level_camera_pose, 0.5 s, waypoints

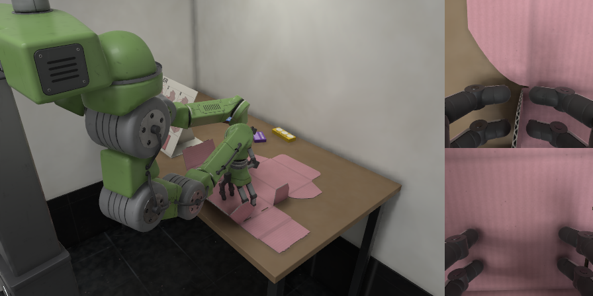R 51 744 960, 0 100 1, 63 0 -78, 80, tips 18 -48 147, 18 48 146, -18 49 146, -18 -47 146. L 74 735 1183, 8 99 7, 64 0 -77, 16, tips 18 16 131, 18 -15 131, -18 -15 131, -18 15 131. Base. Camera 1541, 0 49 87, 100 0 0
R513686490500600501563500422080t500500500i500500500m500500500r500500500 L518684546508599507564500423016t500500500i500500500m500500500r500500500 B500500500

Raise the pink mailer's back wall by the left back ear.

R512692488500600500564500423080i500499500m500502502r500493502 L518684544508599507564500423001t500494500i500509500m500511499r500491500
